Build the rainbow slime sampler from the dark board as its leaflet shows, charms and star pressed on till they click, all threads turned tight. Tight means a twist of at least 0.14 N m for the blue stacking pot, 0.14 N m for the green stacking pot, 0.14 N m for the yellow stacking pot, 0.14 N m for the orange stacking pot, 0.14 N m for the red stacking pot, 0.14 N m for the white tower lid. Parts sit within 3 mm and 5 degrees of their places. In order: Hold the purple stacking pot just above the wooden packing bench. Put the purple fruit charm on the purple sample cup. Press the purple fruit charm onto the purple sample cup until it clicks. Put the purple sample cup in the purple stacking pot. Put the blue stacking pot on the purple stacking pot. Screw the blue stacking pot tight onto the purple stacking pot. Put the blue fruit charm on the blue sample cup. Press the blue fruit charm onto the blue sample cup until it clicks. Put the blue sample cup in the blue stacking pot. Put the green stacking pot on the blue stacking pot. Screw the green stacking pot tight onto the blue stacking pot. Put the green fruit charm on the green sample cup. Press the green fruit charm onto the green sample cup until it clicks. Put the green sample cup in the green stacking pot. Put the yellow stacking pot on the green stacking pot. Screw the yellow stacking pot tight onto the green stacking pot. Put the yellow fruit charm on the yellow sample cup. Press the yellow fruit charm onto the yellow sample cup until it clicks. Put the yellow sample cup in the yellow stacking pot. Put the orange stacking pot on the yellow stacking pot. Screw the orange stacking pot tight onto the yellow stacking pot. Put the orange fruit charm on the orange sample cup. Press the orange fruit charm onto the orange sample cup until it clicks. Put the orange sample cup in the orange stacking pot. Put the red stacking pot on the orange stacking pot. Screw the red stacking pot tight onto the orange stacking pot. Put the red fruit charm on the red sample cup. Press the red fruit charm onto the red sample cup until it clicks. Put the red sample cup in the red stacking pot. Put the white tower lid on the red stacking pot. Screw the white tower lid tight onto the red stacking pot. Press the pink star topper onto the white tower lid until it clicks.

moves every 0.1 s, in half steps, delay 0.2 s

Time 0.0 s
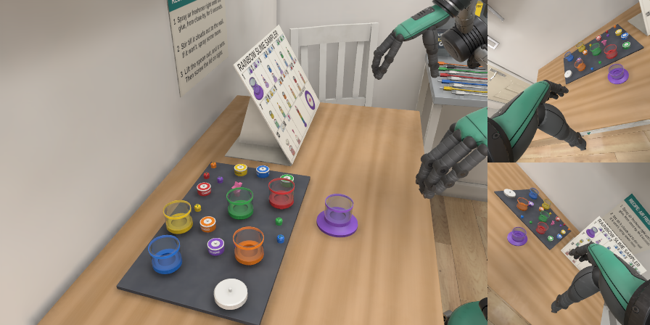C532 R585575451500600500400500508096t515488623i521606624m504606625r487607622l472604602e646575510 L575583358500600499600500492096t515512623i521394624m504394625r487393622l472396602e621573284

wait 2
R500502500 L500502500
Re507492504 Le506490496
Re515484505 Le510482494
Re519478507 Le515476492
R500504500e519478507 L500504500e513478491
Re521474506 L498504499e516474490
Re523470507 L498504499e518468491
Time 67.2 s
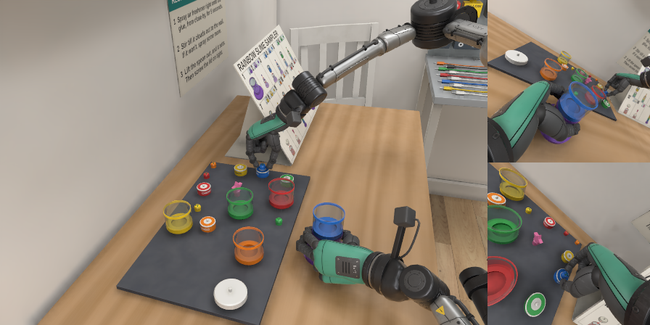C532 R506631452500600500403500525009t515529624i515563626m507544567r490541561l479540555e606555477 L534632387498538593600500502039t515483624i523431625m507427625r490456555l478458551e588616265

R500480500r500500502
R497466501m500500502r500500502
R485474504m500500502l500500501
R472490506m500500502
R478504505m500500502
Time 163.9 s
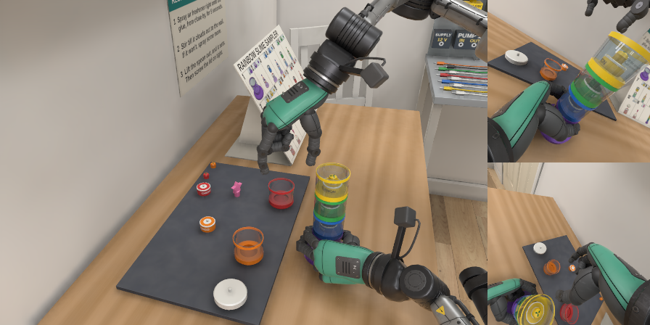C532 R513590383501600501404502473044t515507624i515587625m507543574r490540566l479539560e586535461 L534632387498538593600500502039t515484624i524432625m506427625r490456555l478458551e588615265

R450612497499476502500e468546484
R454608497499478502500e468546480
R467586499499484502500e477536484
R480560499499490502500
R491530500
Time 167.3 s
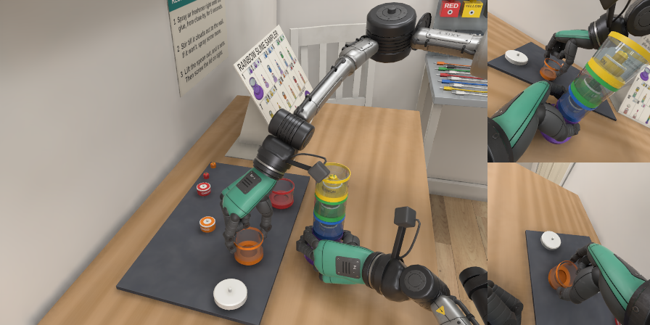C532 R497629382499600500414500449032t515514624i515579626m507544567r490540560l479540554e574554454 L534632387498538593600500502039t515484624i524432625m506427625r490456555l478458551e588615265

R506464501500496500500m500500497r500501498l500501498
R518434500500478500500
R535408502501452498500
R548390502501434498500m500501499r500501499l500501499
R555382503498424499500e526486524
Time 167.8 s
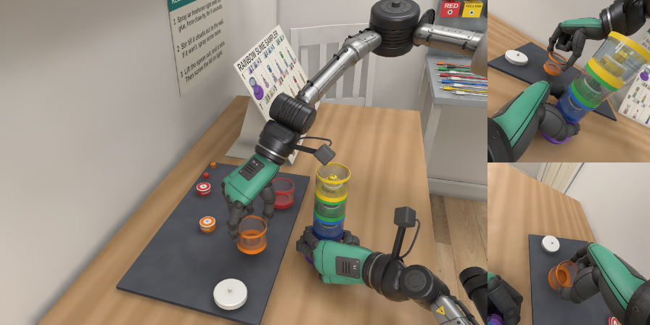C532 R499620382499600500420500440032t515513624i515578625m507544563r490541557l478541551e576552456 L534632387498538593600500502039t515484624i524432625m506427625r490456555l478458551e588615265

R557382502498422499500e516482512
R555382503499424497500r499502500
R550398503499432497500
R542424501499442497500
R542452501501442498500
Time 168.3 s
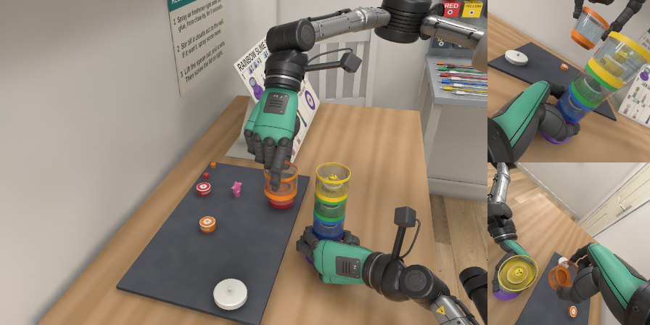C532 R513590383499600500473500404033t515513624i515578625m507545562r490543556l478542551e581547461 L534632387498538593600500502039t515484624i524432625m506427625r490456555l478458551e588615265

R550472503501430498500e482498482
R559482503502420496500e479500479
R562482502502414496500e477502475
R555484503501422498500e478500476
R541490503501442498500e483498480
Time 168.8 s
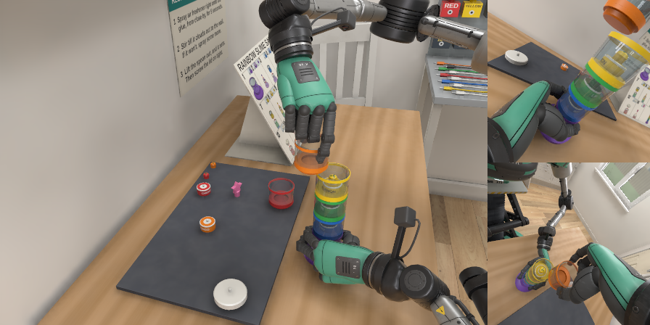C532 R526580383499600500534500406033t515513624i515578625m507545562r489543556l478542551e578547458 L534632387498538593600500502039t515484624i524432625m506427625r490456555l478458551e588615265

R526492502501462498500e489494486
R516496499501480498500e493502492
R507498499501492498500e496502496
R502500501e497498496
hold
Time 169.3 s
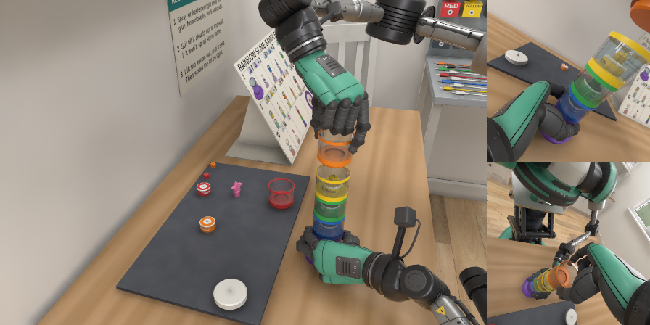C532 R534577384499600500567500426033t515513624i515578625m507545562r489543556l478542551e575546454 L534632387498538593600500502039t515484624i524432625m506427625r490456555l478458551e588615265

hold
hold
R500512500
R501522503
R501526503
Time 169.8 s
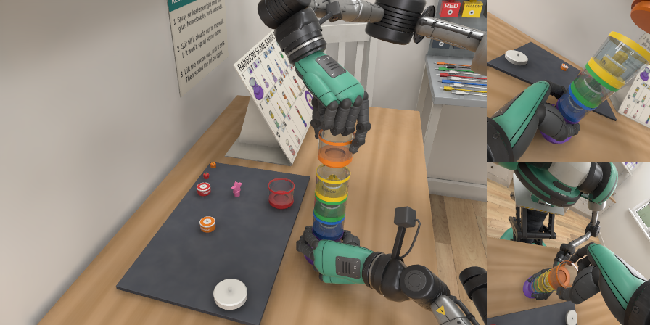C532 R534578384500600500567500426033t515513624i515578625m507545562r489543556l478542551e575546453 L534632387498538593600500502039t515484624i524432625m506427625r490456555l478458551e588615265

R501522503
R502518501 Li497517494m500517493
R502514501500504500500
R500508500500528500500
R500504500499558502500e539498542
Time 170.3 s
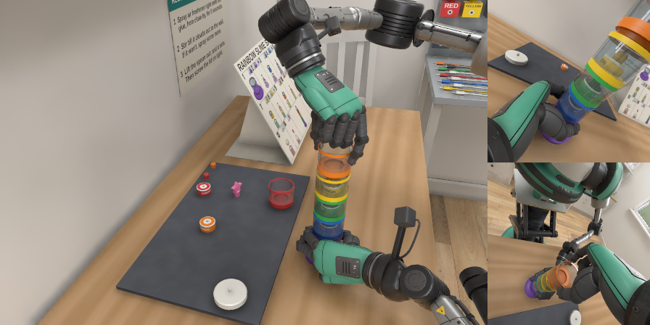C532 R534584384500600500567500426033t515513624i515578625m507545562r489543556l478542551e575549455 L534632387498538593600500502039t515484624i524432625m507427624r490456555l478458551e588615265

R502504501499584502500
R502504501498600499500
R500504500498608499500e573490554
R501504498499610502500
R503504499499608502500
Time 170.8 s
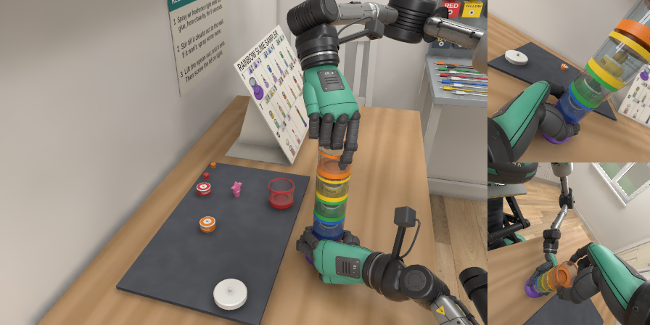C532 R534584384500600500509500400033t515513624i515578625m507545562r489543556l478542551e586549465 L534632387498538593600500502039t515484624i523432625m507428624r490456555l478458551e588615265

R503504499497606501500
R501504498497604501500e526474506
R501504498500604500500
R501504498500606500500
R501504498499608502500
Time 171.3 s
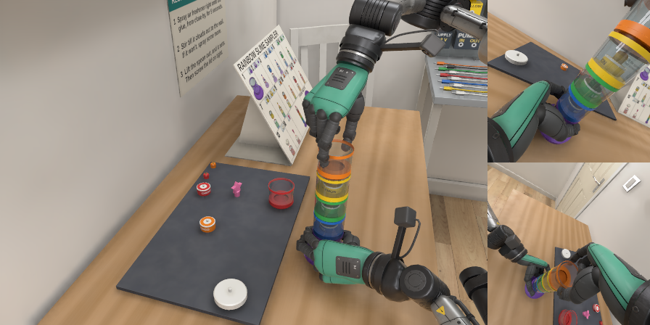C532 R534584384500600500424500435033t514513624i515578625m507545562r489543556l478542551e599544472 L534632387498538593600500502039t515484624i523432625m507428624r490456555l478458551e588615265

R501504498501610503500e446446446
R500504500502610501500
R498502499502610501500e432444417
R498502499502610501500
R501502498503610499500e446446402
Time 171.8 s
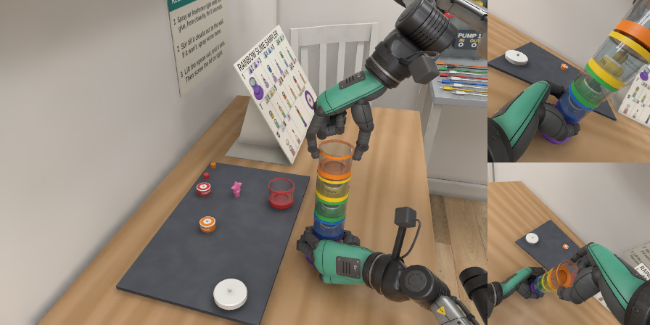C532 R534584384500600499403500525033t514514624i515578625m507545562r489543556l478542551e589533462 L534632387498538593600500502039t515484624i523432625m507428624r490456555l478458551e588615265

R503504499501610498500e471426392
R500502500503610499500e491418388
R500502500503608499500e497434394
R500502500502598501500e497458411
R500500500500582500500
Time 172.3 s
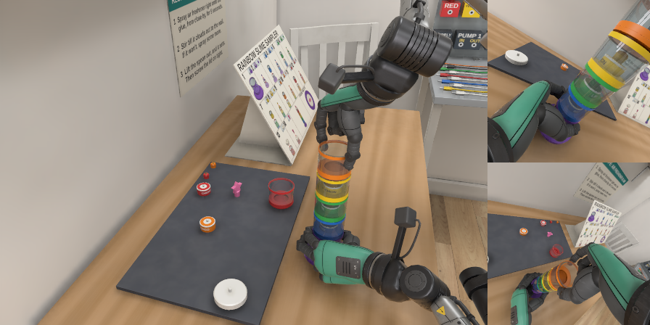C532 R534585384500600500467500594033t514514624i515578625m507545562r489543556l478542551e579517437 L534632387498538593600500502039t515484624i523432625m507428624r490456555l478458551e588615265

R500500500500552500500
R500502500500522500500
R500500500500506500500
hold
Rt502517498i502483498
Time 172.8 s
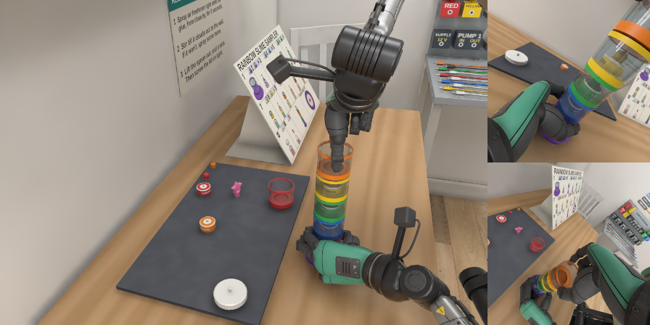C532 R534585384500600500516500599033t514514624i515578625m507545562r489543556l478542551e577512424 L534632387498538593600500502039t515484624i523432625m507428624r490456555l478458551e588616265

Rt501507499i501493499
Rt500499500i500501500
Rt500499500
Rt500498500i500501500
Rt500498500i500501500
Rt500496500i500504500m500500501
Rt500494500i500508500m500499505r500500503l500499501
Rt501495500m500499506r500498506l501498505
Ri500503500m500500506r501496505l501497505
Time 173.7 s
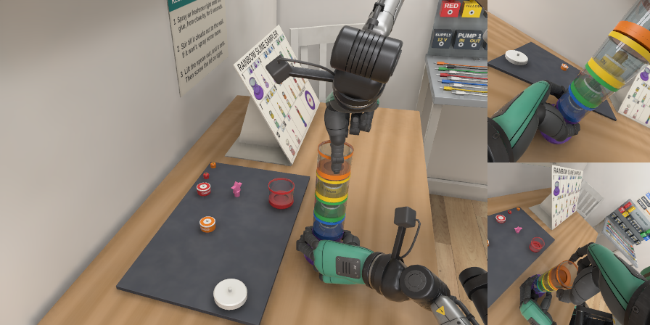C532 R534585384500600500516500599038t514510624i515582625m507545563r489543556l478542551e577512424 L534632387498538593600500502039t515484624i523432625m507428624r490456555l478458551e588616265

Rm500500506r500498505l501499505
Rm500500505r500499503l500499504
Rl500500503
Rr500500502 Li498516495m499516494
R500498500500498500500l501500501
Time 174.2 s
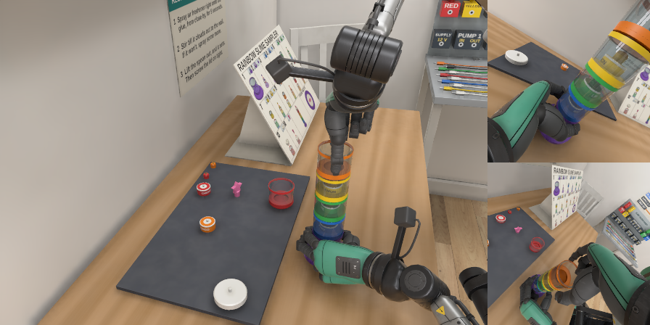C532 R534585384500600500516500599046t515505624i515588625m507544573r490540564l478539558e577512424 L534632387498538593600500502039t515484624i523432625m507428624r490456555l478458551e588616265

R500498500500476500500e509490504
R502500501500448500500
R502500501500420500500m500500501
R502500501500404500500
R500498500500396500500e539498571
R500498500500392500500
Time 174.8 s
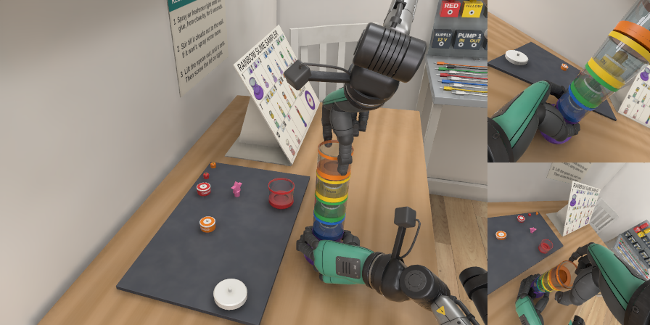C532 R534585384500600500491500600046t515505624i515588625m507544574r490540566l479539559e580511429 L534632387498538593600500502039t515484624i524432625m507428624r490456555l478458551e588615265

R501500498500392500500e549520591
R503500499500392500500
R503500499500392500500e543570606
R500500500498392499500
R499502502498394499500
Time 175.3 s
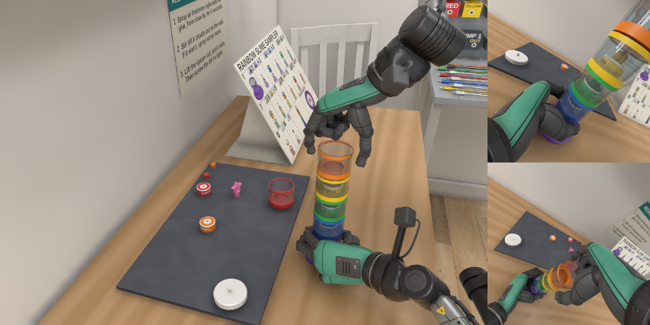C532 R534585384500600501409500541046t515505624i515588625m507544574r490540566l479539559e591515450 L534632387498538593600500502039t515484624i524432625m507428624r490456555l478458551e588615265

R499500502498396499500
R500500500498400499500e531554545
R500500500498402499500
R499500502498400499500
R499500502496398498500e474548503
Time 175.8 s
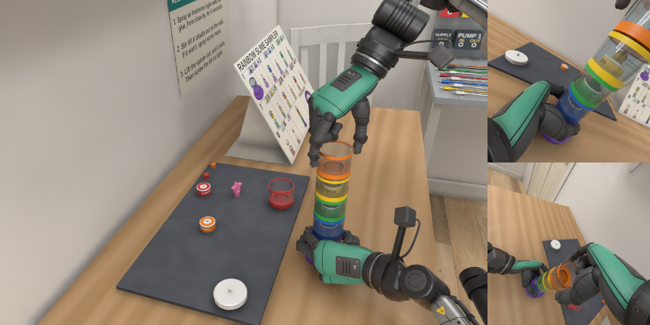C532 R535584384500600501414500450046t515505624i515588625m507544574r490540566l479539559e600533469 L534632387498538593600500502039t515484624i524432625m507428624r490456555l478458551e588615265

R497500501497398496500
R498500499499394497500
R500498500499392497500
R501498498500392496500e424510447
R501498498500398496500
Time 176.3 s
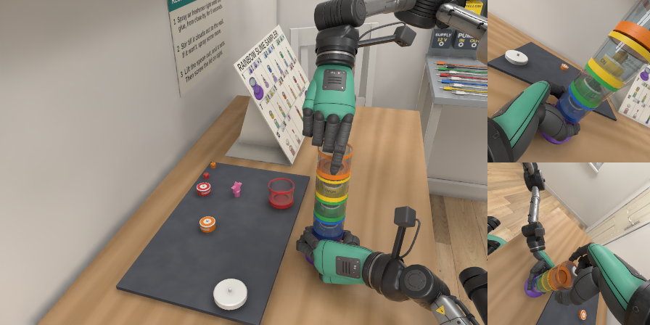C532 R534584385498600501488501401046t515505624i515588625m507544574r490540566l479539559e593543468 L534632387498538593600500502039t515484624i524432625m507428624r490456555l478458551e588615265

R501498498500410496500e437504442
R500500500499436497500
R501500498499468497500
hold
hold
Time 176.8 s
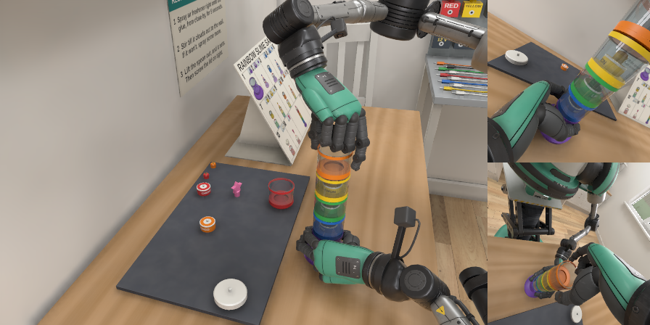C532 R534584384499600499565500424046t515505624i515588625m507544574r490540566l479539559e577545456 L534632387498538593600500502039t515484624i524432625m507428624r490456555l478458551e588615265

R500498500
Rt500505500i500495500
hold
Rt500505500i500495500
Rt500504500i500495500
Rt500504500i500495500
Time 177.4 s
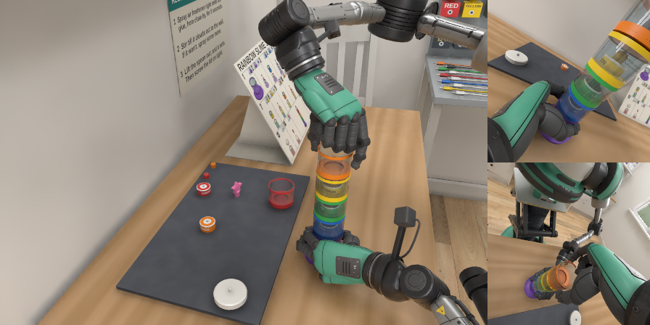C532 R534584384500600499568499426042t515507624i515586625m507544574r490540566l479539559e576545455 L534632387498538593600500502039t515484624i524432625m507428624r490456555l478458551e588615265

Rt500504500i500495500
Rt500499500i500495500
Rt501505500i501494500m500500499
Rt501513499i502488499m500500497r500500497l500500498
Rt501521497i502483497
Rm500500497r500500497l501500497
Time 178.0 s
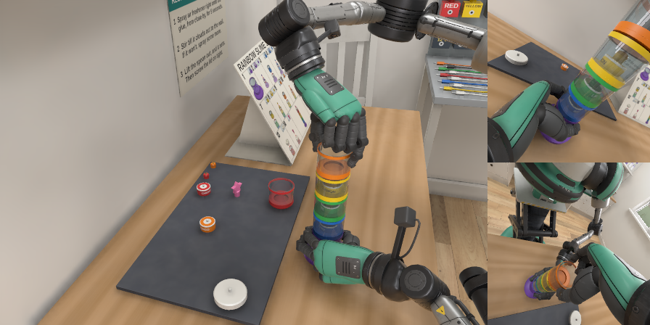C532 R534584384500600499567499426035t515511624i515578626m507544574r490540566l479539559e576545455 L534632387498538593600500502039t515484624i524432625m507428624r490456555l478458551e588615265

Rt501521497i502480496m500500497r500500497
Rt501520497m500500497l501501497
Rm500500497r500500497
hold
R500500500500512500500m500500497r500501497l500500498
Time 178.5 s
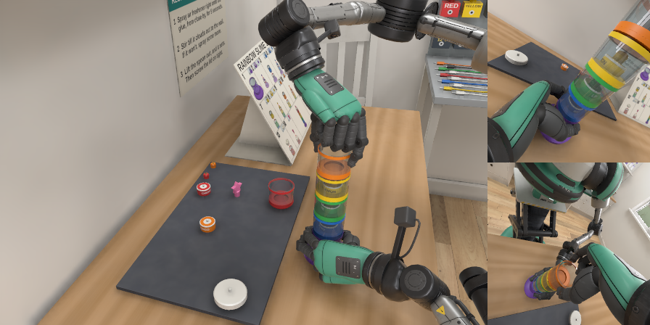C532 R534584384500600499567499426032t515513624i516578626m507544569r490540561l479539555e576545455 L534632387498538593600500502039t515484624i524432625m507428624r490456555l478458551e588615265

R500500500500540500500e525494526
R502500501500568500500i501481496m500500497r500501498l500501498
R502502501500592500500
R502502501499604502500e572492558
R503502499499608502500t503520497m500501499r500501499l500501499
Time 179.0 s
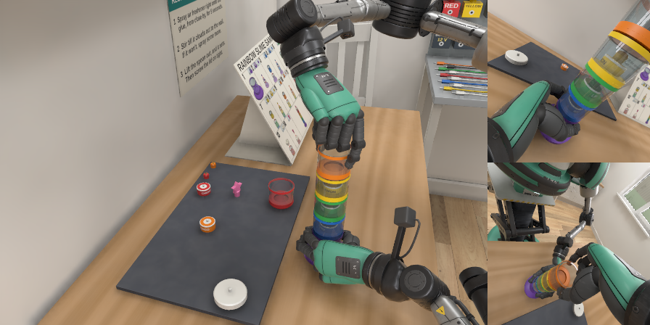C532 R534584384500600500546500411032t515513624i516577625m507544565r490541558l479540552e581544460 L534632387498538593600500502039t515484624i524432625m507428624r490456555l478458551e588615265

R503500499499606502500
R501502498499604502500e553480524
R501502498499600502500r499501499
R501502498499600502500
R501502498500600500500e505458489
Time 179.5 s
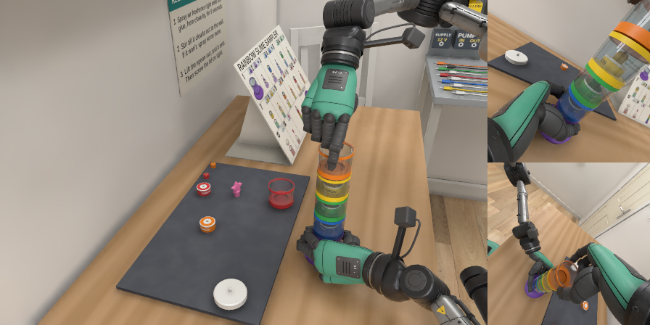C532 R534584384500600500464500407033t515513624i515577625m507545563r490542556l478542551e598541471 L534632387498538593600500502039t515484624i524432625m507428624r490456555l478458551e588615265

R501502498500604500500
R500502500500606500500
R500502500501608503500e453436437
R500502500502610501500
R500502500502610501500e440438405
